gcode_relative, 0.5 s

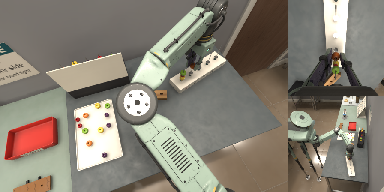R 727 -182 973, 0 0 -100, -97 -24 0, 23. Base. Camera 382 125 1486, 48 -8 -88, -34 -94 -10

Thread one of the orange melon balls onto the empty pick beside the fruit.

G91 G1 X0.1 Y0.1 Z-33.0 A0.0 B0.0 C0.0 S20.8
